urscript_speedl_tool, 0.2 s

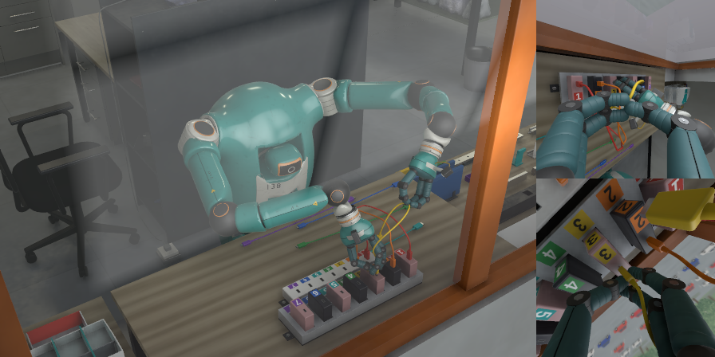R 241 1123 1239, 43 85 -30, 89 -45 1, 0, tips 0 -4 141, 12 11 146, -12 -8 141. L 327 976 1313, -43 71 -56, -66 -67 -35, 0, tips 0 7 129, 12 -4 130, -12 -3 130. Base. Camera 1233, -2 55 83, 100 4 0

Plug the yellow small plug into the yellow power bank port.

speedl(in_tool([-0.005, 0.008, -0.018, 0.00, 0.00, 0.00]), a=5) # right
rq_move(255) # right
set_thumb([0.000, 0.000, 0.000]) # right
set_index([0.000, 0.000, 0.000]) # right
set_middle([0.000, 0.000, 0.000]) # right
speedl(in_tool([0.000, 0.000, 0.000, 0.00, 0.00, 0.00]), a=5) # left
rq_move(255) # left
set_thumb([0.000, 0.000, 0.000]) # left
set_index([0.000, 0.000, 0.000]) # left
set_middle([0.000, 0.000, 0.000]) # left
set_base([0.000, 0.000, 0.00])
